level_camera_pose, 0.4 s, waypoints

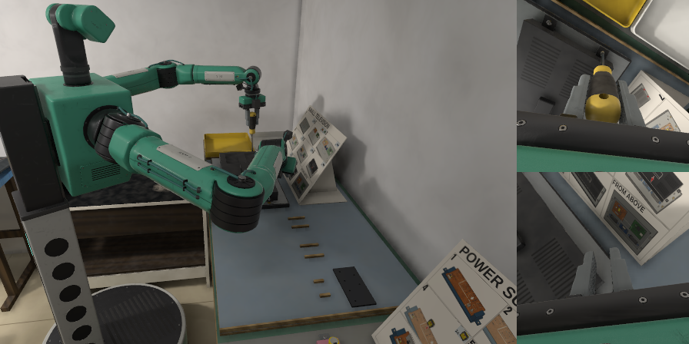R 105 546 1089, 24 70 67, 94 0 -34, 18. L -15 484 1469, 1 100 1, 87 -2 49, 33. Base. Camera 684, 1 45 89, 100 -3 0
R526636522524570567594500466018 L496621617501600501587498549033 B500500500

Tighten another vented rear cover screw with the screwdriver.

L497622617501600500591499458000
